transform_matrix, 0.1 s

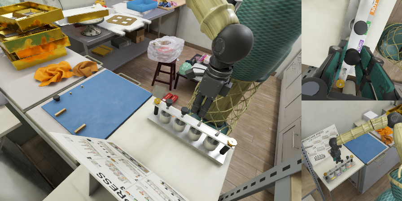R 706 15 194, -1 -1 -100, -100 -9 1, 26. Camera 1092 81 567, -56 -42 -72, -65 76 7
matrix: 0.095 -0.995 -0.009 0.706 -0.995 -0.095 -0.007 0.015 0.007 0.009 -1.000 0.194; gripper: 0.026

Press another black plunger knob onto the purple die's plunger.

matrix: 0.095 -0.995 -0.009 0.699 -0.995 -0.095 -0.003 0.035 0.002 0.009 -1.000 0.171; gripper: 0.000
